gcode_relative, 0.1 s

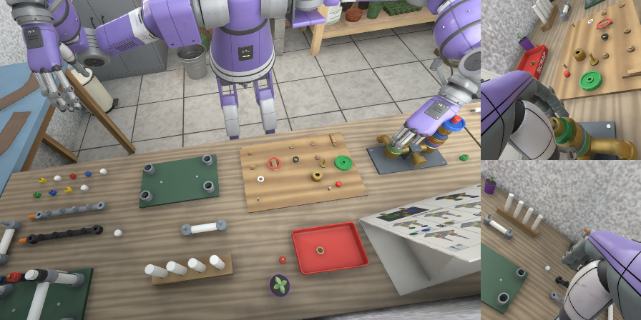R 295 -438 317, 0 1 -100, 100 0 0, 96, tips 15 -12 123, 21 106 124, 4 106 125, -13 107 122. L 456 389 94, -1 0 -100, -49 87 1, 36, tips 15 -22 124, 24 -73 125, 7 -73 125, -10 -41 61. Base. Camera 792 -78 663, -53 -1 -85, 14 99 -9

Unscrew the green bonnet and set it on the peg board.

T2 G91 G1 X-0.4 Y-0.5 Z0.0 A0.1 B0.0 C8.9 S20.9
T2 M100 (index) 0.1 1.0 0.2
